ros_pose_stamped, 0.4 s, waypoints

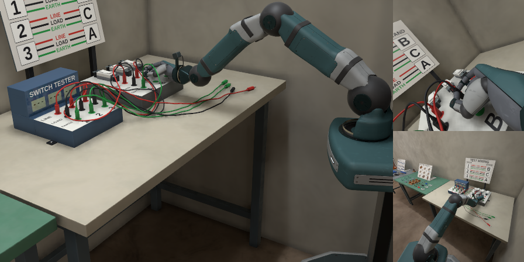R 775 -365 81, 97 14 -19, 14 -99 0, 0, tips 19 35 106, 18 56 109, 7 44 63. Base. Camera 374 1338 667, 11 -90 -43, -99 -12 -1
pose: {position: {x: 0.7753, y: -0.3652, z: 0.0814}, orientation: {x: -0.771, y: -0.055, z: -0.633, w: 0.042}}
gripper: {position: 0.0002}
thumb: {thumb_x: 0.0186, thumb_y: 0.0349, thumb_z: 0.1062}
index: {index_x: 0.0184, index_y: 0.0563, index_z: 0.1086}
middle: {middle_x: 0.0066, middle_y: 0.0439, middle_z: 0.0629}
base: {forward: 0.0000, left: 0.0000, turn_left: 0.000}

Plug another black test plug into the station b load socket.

pose: {position: {x: 0.7693, y: -0.3666, z: 0.0773}, orientation: {x: -0.772, y: -0.055, z: -0.632, w: 0.043}}
gripper: {position: 0.0000}
thumb: {thumb_x: 0.0198, thumb_y: 0.0513, thumb_z: 0.0966}
index: {index_x: 0.0225, index_y: 0.0395, index_z: 0.0970}
middle: {middle_x: 0.0066, middle_y: 0.0440, middle_z: 0.0628}
